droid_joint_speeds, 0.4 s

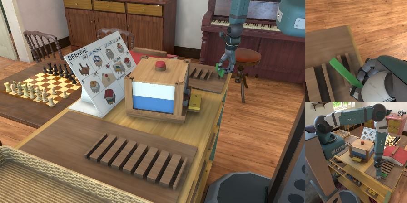R joints 48 75 105 -5 101, 363 -292 70, 57 25 -78, -65 -45 -61, 5, tips 18 54 118, 23 72 100, 5 75 106. Torso joints 918. Base. Camera 192 964 611, 35 -77 -53, -91 -42 0

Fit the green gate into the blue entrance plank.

[0.01, -0.03, 0.05, -0.06, -0.72, 1.00, 0.000, 0.000, 0.000, 0.000, 0.000, 0.000, 0.000, 0.000, 0.000, 0.000, 0.000, 0.000, 0.000]
